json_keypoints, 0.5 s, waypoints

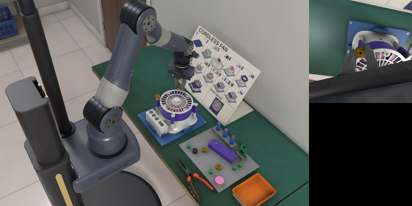R 484 89 124, 0 0 -100, 44 -90 0, 22. Base. Camera -215 -755 1128, 38 58 -72, 84 -55 1
{"arm": {"points": [483.8, 88.7, 243.6, 474.6, 107.5, 123.6, 493.3, 69.7, 123.6]}, "base": [0.0, 0.0, 0.000]}

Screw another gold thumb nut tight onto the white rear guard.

{"arm": {"points": [483.6, 87.4, 244.0, 470.9, 112.9, 124.0, 496.3, 61.7, 124.0]}, "base": [0.0, -0.1, 0.000]}
